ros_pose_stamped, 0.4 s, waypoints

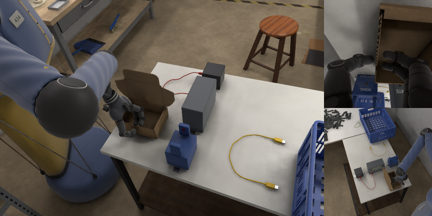R 517 -324 33, 34 -19 -92, 48 88 0, 19, tips 0 -21 158, 15 20 160, -15 20 160. Base. Camera 661 -994 894, -2 66 -75, 99 -11 -12
pose: {position: {x: 0.5167, y: -0.3244, z: 0.0325}, orientation: {x: 0.243, y: 0.950, z: -0.051, w: 0.192}}
gripper: {position: 0.0188}
thumb: {thumb_x: 0.0000, thumb_y: -0.0210, thumb_z: 0.1584}
index: {index_x: 0.0152, index_y: 0.0204, index_z: 0.1601}
middle: {middle_x: -0.0152, middle_y: 0.0202, middle_z: 0.1599}
base: {forward: 0.0000, left: 0.0000, turn_left: 0.000}

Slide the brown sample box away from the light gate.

pose: {position: {x: 0.5168, y: -0.3243, z: 0.0326}, orientation: {x: 0.243, y: 0.950, z: -0.051, w: 0.192}}
gripper: {position: 0.0072}
thumb: {thumb_x: 0.0000, thumb_y: -0.0165, thumb_z: 0.1584}
index: {index_x: 0.0152, index_y: 0.0127, index_z: 0.1602}
middle: {middle_x: -0.0152, middle_y: 0.0128, middle_z: 0.1598}
base: {forward: -0.0001, left: 0.0000, turn_left: 0.000}
